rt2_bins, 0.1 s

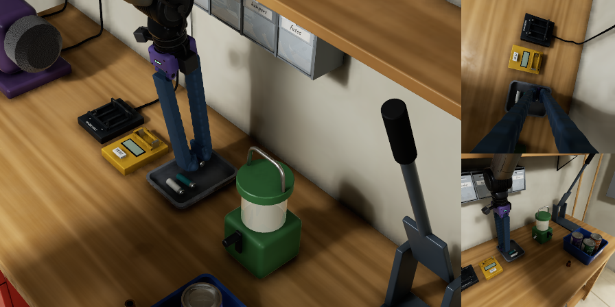R 52 -830 45, 1 -15 -99, 9 -98 16, 11. Camera -934 -76 1132, 57 -49 -66, -65 -76 1

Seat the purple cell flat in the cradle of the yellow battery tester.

0 137 131 135 120 126 128 245
